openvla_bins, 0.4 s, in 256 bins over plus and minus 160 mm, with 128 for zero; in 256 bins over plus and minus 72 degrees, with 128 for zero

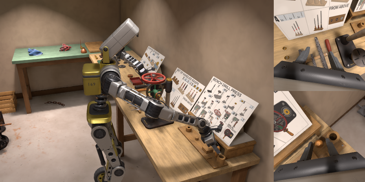R 477 342 1442, 58 77 26, -17 43 -89, 43. L 126 -24 1953, 52 80 28, -18 43 -89, 62. Base. Camera 1005, 1 -90 -44

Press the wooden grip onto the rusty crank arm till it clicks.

128 128 129 128 128 128 0 128 128 128 128 128 128 145 128 128 128
